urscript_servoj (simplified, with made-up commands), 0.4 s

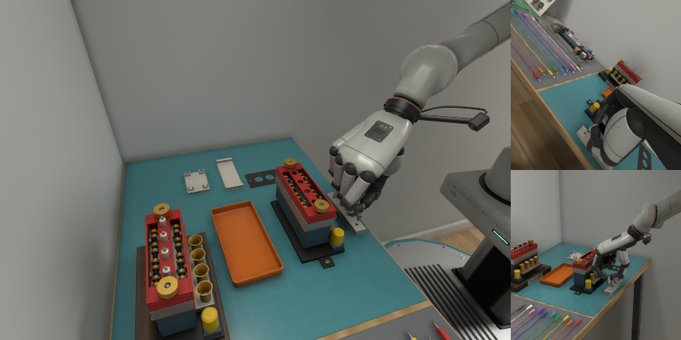R joints 1 -2 127 39 30 -74, 568 85 55, 5 3 -100, 88 48 6, 0, tips 24 53 154, 26 78 156, 9 62 93, -14 58 83, -30 58 75. Torso joints 415. Base. Camera 845 469 462, -13 -80 -59, -99 16 1
servoj([0.0146, -0.0357, 2.2099, 0.6782, 0.5275, -1.2957])
rq_move(255)
set_thumb([0.024, 0.053, 0.154])
set_index([0.026, 0.078, 0.156])
set_middle([0.009, 0.062, 0.093])
set_ring([-0.014, 0.058, 0.083])
set_little([-0.030, 0.058, 0.075])
set_torso([0.415])
set_base([0.000, 0.000, 0.0000])

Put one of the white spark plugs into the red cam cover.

servoj([-0.0205, -0.0466, 2.0233, 0.3500, 0.6452, -0.9322])
set_thumb([0.026, 0.064, 0.149])
set_index([0.028, 0.067, 0.150])
set_middle([0.009, 0.063, 0.089])
set_ring([-0.015, 0.060, 0.080])
set_little([-0.030, 0.059, 0.072])
set_base([0.000, 0.000, 0.0001])
